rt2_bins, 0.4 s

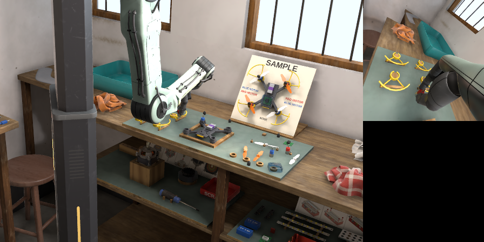R 339 401 90, 0 7 -100, -17 98 7, 2, tips 19 41 148, 22 69 150, 8 55 75, -14 52 67. Base. Camera -202 -1378 838, 27 88 -40, 96 -27 6

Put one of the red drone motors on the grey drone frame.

0 131 61 126 128 128 128 254 128 128 128 128 128 128 128 128 128 128 128 128 128 128 128
